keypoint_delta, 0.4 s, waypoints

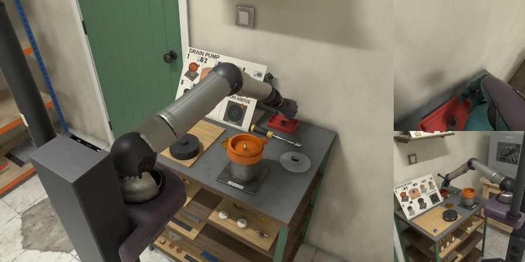R 360 827 1159, 3 89 46, 100 0 -5, 32, tips 15 15 124, 15 78 125, 6 45 70, -10 41 61, -22 40 55. Base. Camera 896, -2 62 79, 100 4 0

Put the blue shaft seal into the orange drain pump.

R432393495496503489488503496t500500500i500500500m500499505r500500504l501500504 B500500500
